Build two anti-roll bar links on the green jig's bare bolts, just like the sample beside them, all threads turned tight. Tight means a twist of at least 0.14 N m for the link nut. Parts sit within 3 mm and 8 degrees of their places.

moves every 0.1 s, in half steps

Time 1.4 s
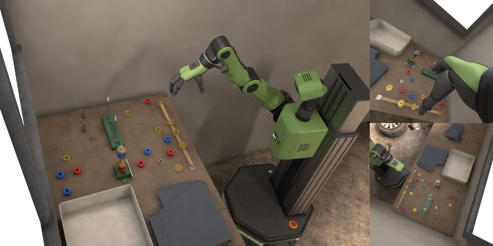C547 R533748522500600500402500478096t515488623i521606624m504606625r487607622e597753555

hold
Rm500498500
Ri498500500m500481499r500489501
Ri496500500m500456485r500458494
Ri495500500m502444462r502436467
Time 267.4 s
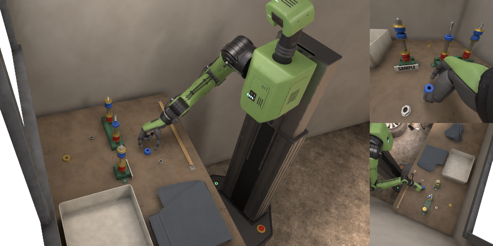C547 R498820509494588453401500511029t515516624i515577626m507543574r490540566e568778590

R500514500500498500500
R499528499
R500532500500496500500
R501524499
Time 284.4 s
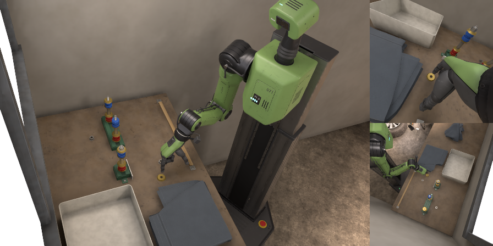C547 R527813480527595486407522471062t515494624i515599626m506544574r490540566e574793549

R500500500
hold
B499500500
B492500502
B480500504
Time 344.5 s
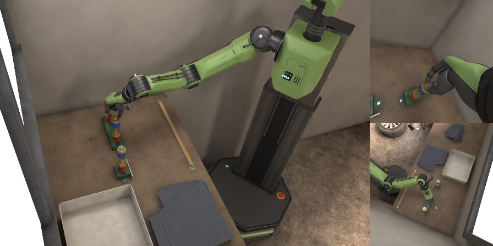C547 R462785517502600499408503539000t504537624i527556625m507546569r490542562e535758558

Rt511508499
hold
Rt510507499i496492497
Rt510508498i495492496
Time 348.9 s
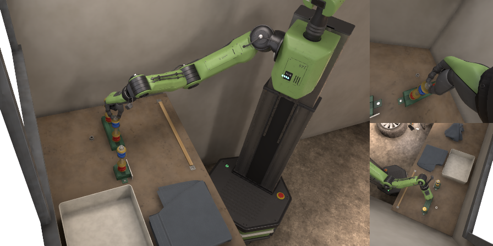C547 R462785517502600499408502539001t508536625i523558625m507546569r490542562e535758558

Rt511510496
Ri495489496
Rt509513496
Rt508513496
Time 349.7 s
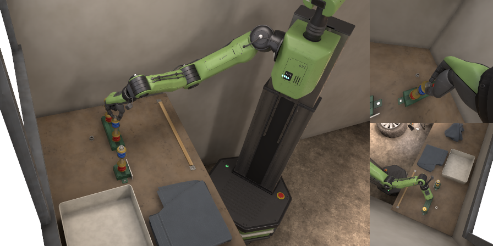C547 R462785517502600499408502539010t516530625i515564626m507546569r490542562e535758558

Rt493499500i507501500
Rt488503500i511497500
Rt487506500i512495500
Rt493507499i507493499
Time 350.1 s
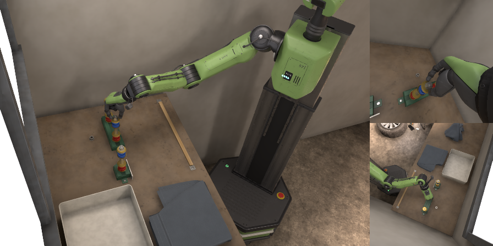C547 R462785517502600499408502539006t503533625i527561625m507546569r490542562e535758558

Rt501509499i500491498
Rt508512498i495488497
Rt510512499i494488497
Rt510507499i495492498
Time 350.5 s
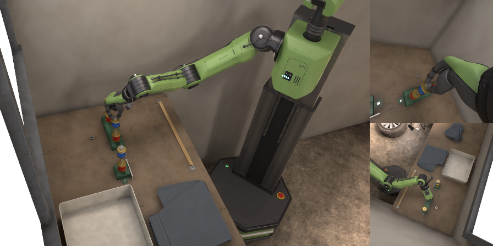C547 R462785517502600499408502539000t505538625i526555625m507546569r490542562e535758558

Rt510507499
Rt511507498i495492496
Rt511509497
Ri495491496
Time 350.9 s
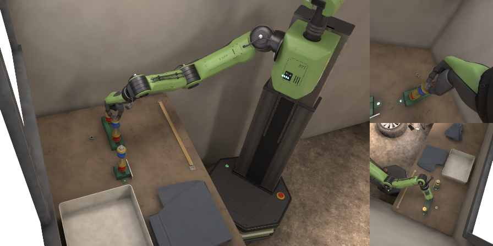C547 R462785517502600499408502539002t509535625i522558626m507546569r490542562e535758558

Rt511511496i496490496
Rt510512496i496489496
hold
Rt507514496
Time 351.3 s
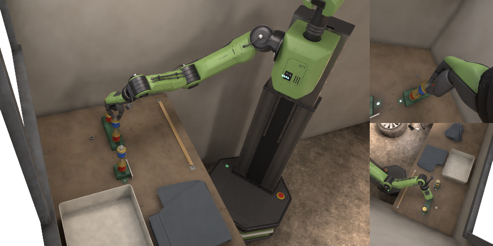C547 R462785517502600499408502539005t515533625i516560626m507546569r490542562e535758558

Rt502498500i499502500
Rt501495500i499505500
Ri500505500
Rt495497500i504503500
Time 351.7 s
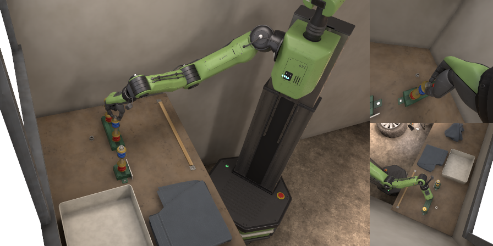C547 R462785517502600499408502539011t516529625i515564626m507546569r490542562e535758558

Rt490502500i510499500
R500500500t486505500i512495500
Rt490507499i510493499
Rt498509499i503492499
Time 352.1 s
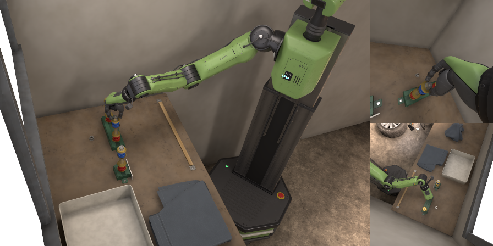C547 R462785517502600499408502539004t503534625i528559625m507546569r490542562e535758558

Rt506511498i497489497
Rt510513498i494487496
Rt511508499i495492497
hold
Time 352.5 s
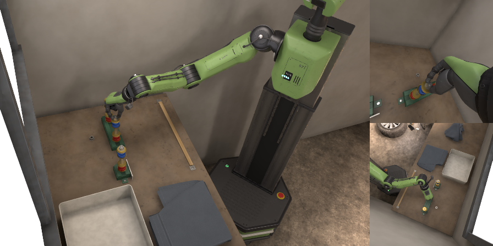C547 R462785517502600499408502539000t506537625i526555625m507546569r490542562e535758558

Ri495492497
Rt510508498i495492497
Rt511509497i495491496
Rt511510496i495490496
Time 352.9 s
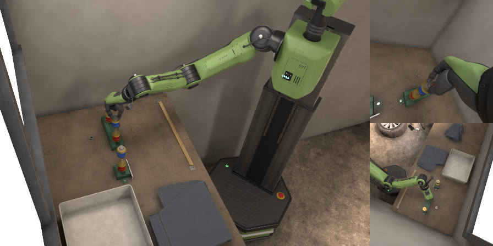C547 R462785517502600499408502539002t509535625i521558626m507546569r490542562e535758558

Rt511512496
Ri497489496
R503500500
Rt503500499i498501500
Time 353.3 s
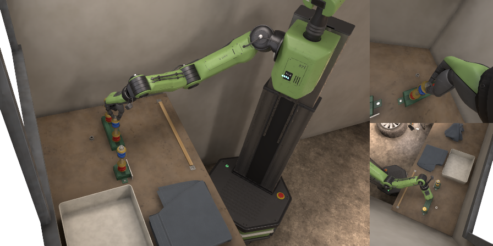C547 R462785517502600499408502539005t515533625i516560626m507546569r490542562e535758558

Rt502496499i499504500
Rt501495500i499505500
Rt497497500i502503500
Rt492500500i508500500
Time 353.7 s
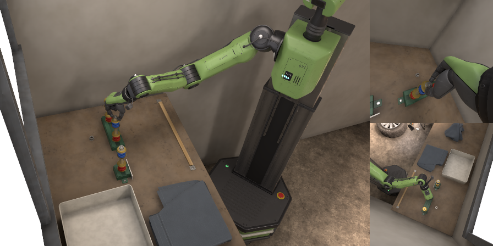C547 R462785517502600499408502539011t515529625i516565626m507546569r490542562e535758558

Rt487504500i512496500
Rt488506500i512494500
Rt494507500i505493499
Rt503510499i499491498
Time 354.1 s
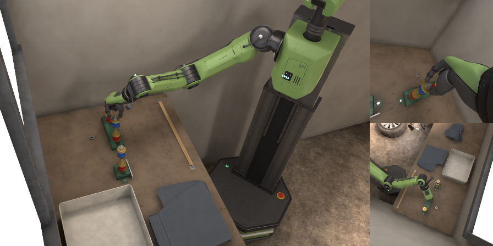C547 R462785517502600499408502539002t502535625i528558625m507546569r490542562e535758558

R500500500t509513498i494488496
Rt511509499
Rt510507499i495492497
hold
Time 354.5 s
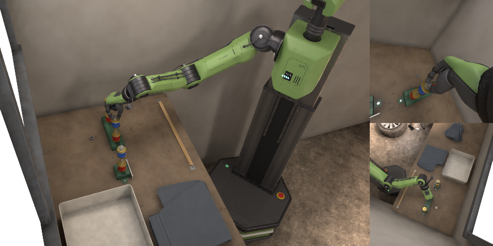C547 R462785517502600499408502539000t506537625i525556625m507546569r490542562e535758558

Rt510508498i495492497
Rt510509497
Rt511510496i496490496
Rt511511496i496489496
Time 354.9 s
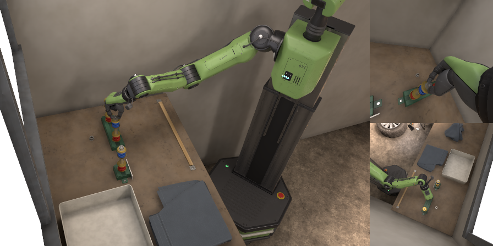C547 R462785517502600499408502539003t510534625i521559626m507546569r490542562e535758558

hold
Rt509513496
Rt504500500i498501500
Rt502498499i498503499
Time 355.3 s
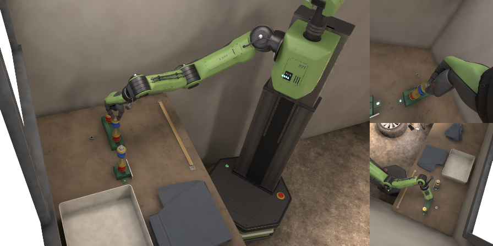C547 R462785517502600499408502539006t516532625i516561626m507546569r490542562e535758558

Rt501495499i498505499
Rt499496499i500503499
Rt494498500i505502500
Rt489502500i511498500
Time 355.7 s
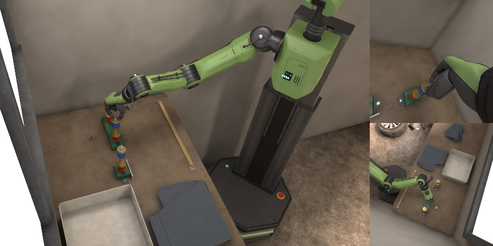C547 R462785517502600499408502539012t513529624i518565625m507546569r490542562e535758558

Rt487506500i512495500
Rt491507500i508493500
Rt499509500i501491499
Rt507512499i496488498
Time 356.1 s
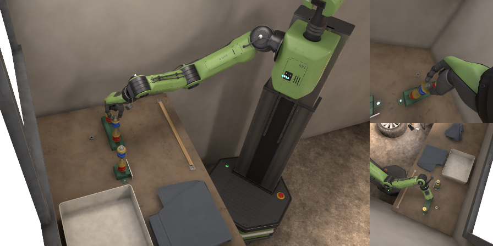C547 R462785517502600499408502539000t503537624i527556625m507546569r490542562e535758558

Rt510513498i494487496
Rt511507499i495492497
hold
Rt511507498i496492496
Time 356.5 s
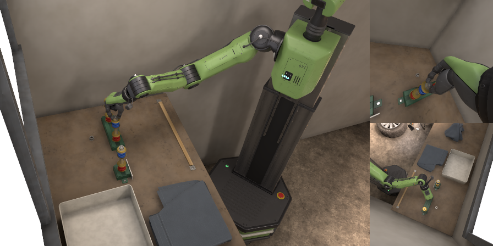C547 R462785517502600499408502539000t507537625i525557626m507546569r490542562e535758558

Ri495491496
Rt510510497
Rt510511496i495490496
Rt510512496i496489496
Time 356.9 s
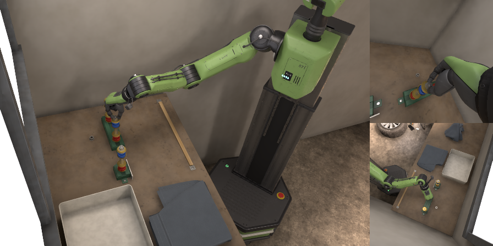C547 R462785517502600499408502539003t511534625i519559626m507546569r490542562e535758558

hold
Rt508513496
Rt503499499i499501500
Rt502496499i500504500
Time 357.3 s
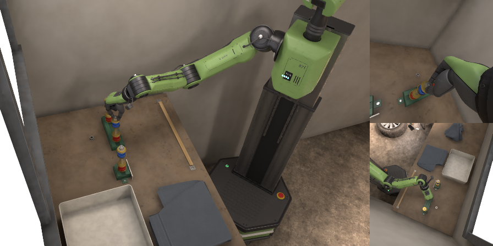C547 R462785517502600499408502539006t516532625i515561626m507546569r490542562e535758558

Rt500495500i499505500
Rt495497500i503503500
Rt490500500i508500500
Rt486505500i512496500
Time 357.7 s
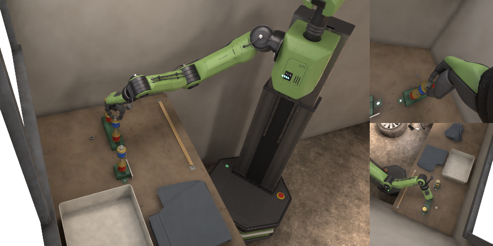C547 R462785517502600499408502539011t510529625i521564626m507546569r490542562e535758558

Rt489506500i511494500
Rt496508500i504492499
Rt505511499i498490498
Rt510513498i494487496
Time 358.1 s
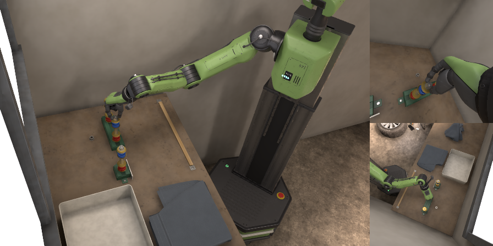C547 R462785517502600499408502539000t504538625i527556625m507546569r490542562e535758558

Rt511508499i495491497
hold
Rt511507499i496492497
Rt510508497i495491496
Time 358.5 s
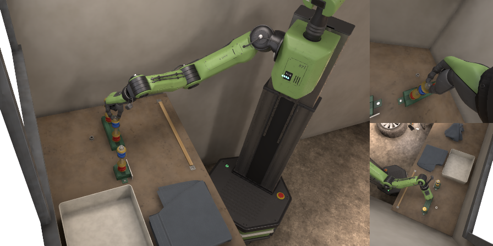C547 R462785517502600499408502539000t507537625i524557626m507546569r490542562e535758558

Rt511509497
Rt511510496i495490495
hold
Rt510512496i497489496
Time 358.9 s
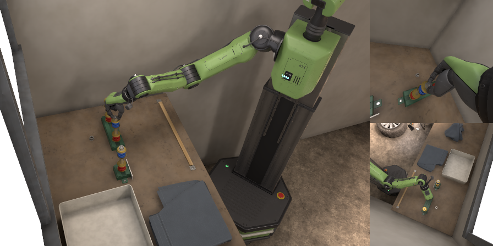C547 R462786517502600499408502539004t512534625i518560625m507546569r490542562e535758558

hold
Rt504500499i498501500
Rt502497500i498503500
Rt501495500i499504500
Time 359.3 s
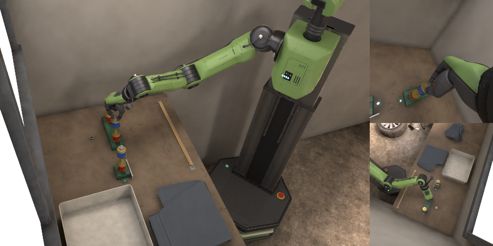C547 R462785517502600499408502539008t516531625i515562626m507546569r490542562e535758558

Rt498496500i501503500
Rt493499500i507501500
Rt488503500i511498500
Rt487506500i512495500
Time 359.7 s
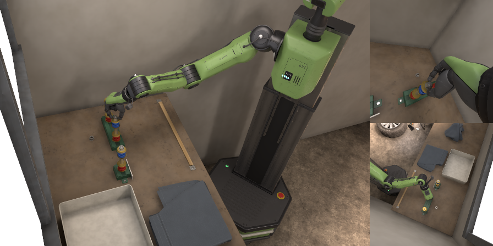C547 R462785517502600499408502539009t508530625i524563626m507546569r490542562e535758558

Rt493507499i507493499
Rt501510499i500491498
Rt508512499i495488497
Rt510512498i494488496
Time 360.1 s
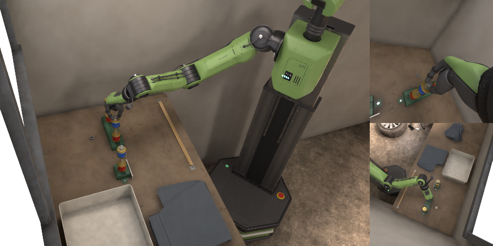C547 R462785517502600499408502539000t505538625i526555625m507546569r490542562e535758558

Rt510507499i495492498
Rt510507499
Rt511507498i496492496
R500502500i496491496
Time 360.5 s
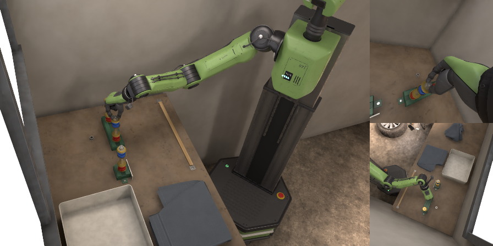C547 R462785517502600499408502539000t507536625i524557626m507546569r490542562e535758558

Rt511509496i495490495
Rt511511496i495490496
Ri496489496
Rt509513496
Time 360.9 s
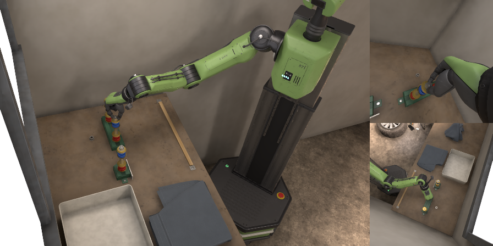C547 R462785517502600499408502539004t513533625i518560626m507546569r490542562e535758558

hold
Rt503498500i498502500
Rt502495500i498505500
Rt501495500
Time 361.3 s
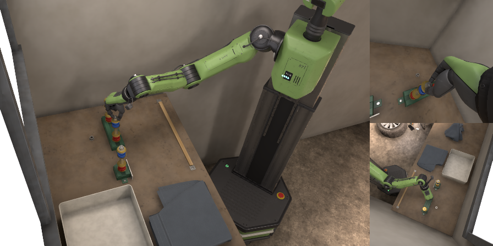C547 R462786517502600499408502539009t516531625i515563626m507546569r490542562e535758558

Rt495497500i504503500
Rt489501500i509499500
Rt486505500i512495500
Rt490507499i510493499
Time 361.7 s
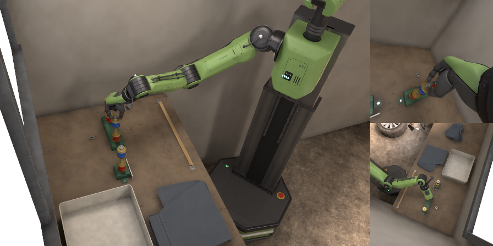C547 R462786517502600499408502539008t504531625i526562626m507546569r490542562e535758558

Rt498509499i503492499
Rt506512499i497489498
Rt510513498i494488496
Rt511508499i495491497
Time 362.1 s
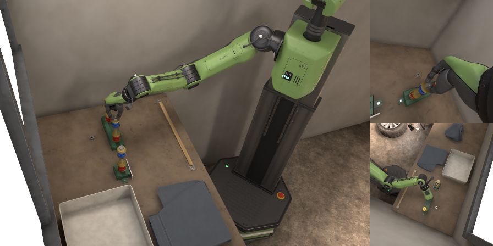C547 R462786517502600499408502539000t505538624i526555625m507546569r490542562e535758558

hold
Ri496492497
Rt511508497i496492496
Rt511509497i495491496
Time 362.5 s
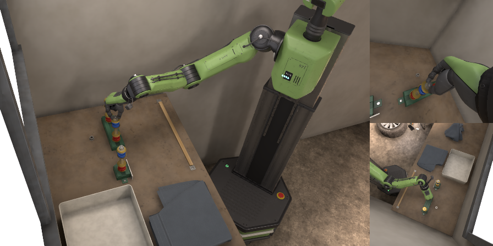C547 R462786517502600499408502539001t508535625i523558626m507546569r490542562e535758558

Rt511510496i495490495
Rt510511496i495489496
Rt509513496
hold
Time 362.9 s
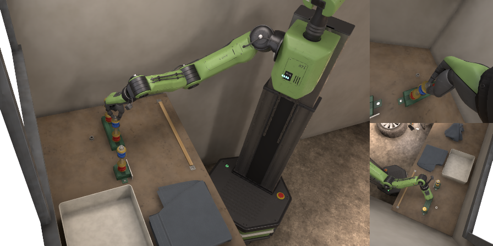C547 R462786517502600499408502539004t513533625i516560626m507546569r490542562e535758558

Rt504499500i499501500
Rt504496500i500504500
Rt503495500i499505500
Rt498497500i502503500
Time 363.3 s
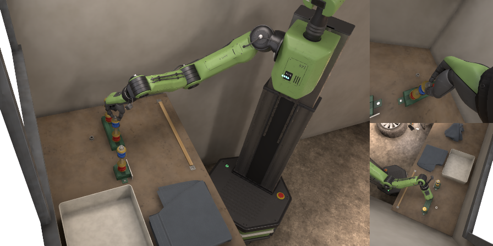C547 R462786517502600499408502539010t516529625i515564626m507546569r490542562e535758558

Rt491500500i507500500
Rt487504500i512496500
Rt487506500i511494500
Rt495508499i506493499
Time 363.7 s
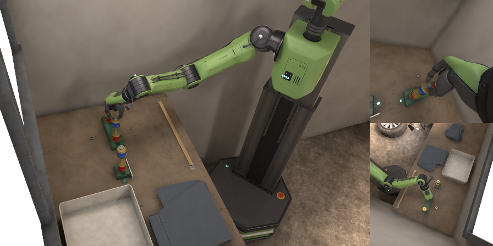C547 R462786517502600499408502539005t503532625i528560626m507546569r490542562e535758558

Rt503510499i499491498
Rt509513498i494488496
Rt511508499
Rt511508499i495492497
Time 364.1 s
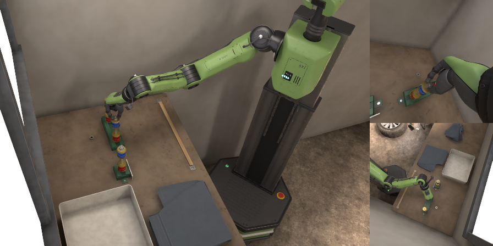C547 R462786517502600499408502539000t504538624i525556625m507546569r490542562e535758558

hold
Rt512508498i496492497
Rt513509497i496492496
Rt513510496i495491496
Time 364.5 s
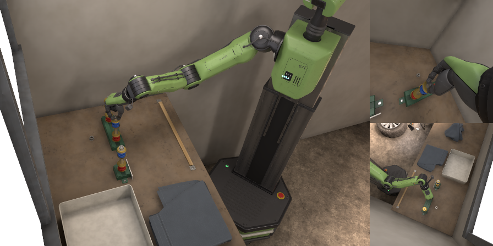C547 R462786516502600499408502538001t511535625i522557625m507546569r490542562e535758558

Ri495491496
Rt508512496
hold
Rt499508497
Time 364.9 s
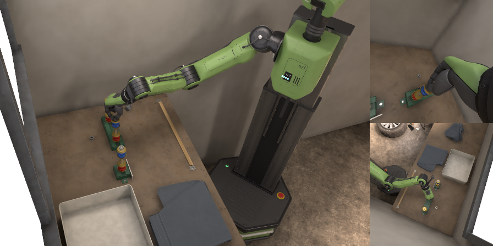C547 R462786515502600498408502538000t520541623i518556624m507546569r490542562e535758558

Rt497500499i499497499
Rt497492501i498505501
Rt497488502i497510501
hold
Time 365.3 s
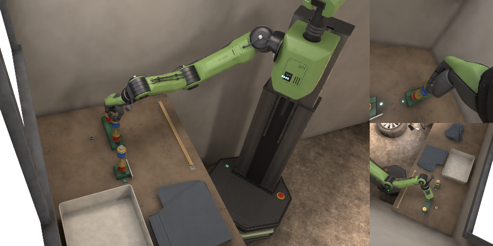C547 R462786515502600499408502538005t518533624i517561625m507546569r490542562e535758558

Rt498493501
hold
R501500499t498499500
R500502494t500501500
